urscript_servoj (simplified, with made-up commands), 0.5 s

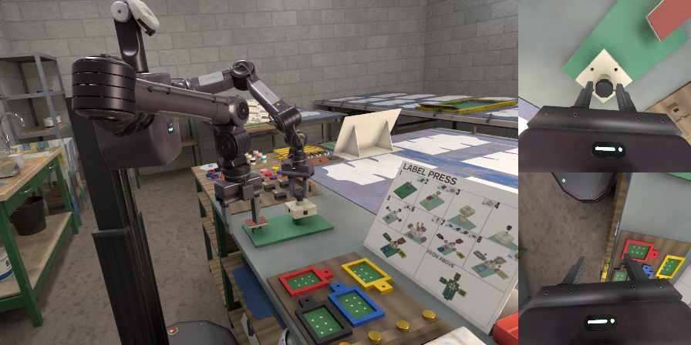R joints 127 70 -135 130 -75 3 -159, 353 -291 210, 0 0 -100, 82 57 0, 70. L joints 103 11 -132 80 -53 19 -141, 536 87 129, 0 0 -100, -86 52 0, 42. Torso joints 811. Base. Camera 429 -1051 575, -3 96 -29, 100 0 -9
right: servoj([2.2151, 1.2165, -2.3624, 2.2722, -1.3004, 0.0437, -2.7775])
right: rq_move(93)
left: servoj([1.8037, 0.1949, -2.3082, 1.4007, -0.9171, 0.3336, -2.4526])
left: rq_move(157)
set_torso([0.811])
set_base([0.000, 0.000, 0.0000])

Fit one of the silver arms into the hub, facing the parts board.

right: servoj([2.2148, 1.2137, -2.3611, 2.2726, -1.3003, 0.0451, -2.7745])
left: servoj([1.8693, 0.2821, -2.2638, 1.4739, -0.9889, 0.3401, -2.3187])
set_base([0.000, 0.000, 0.0002])
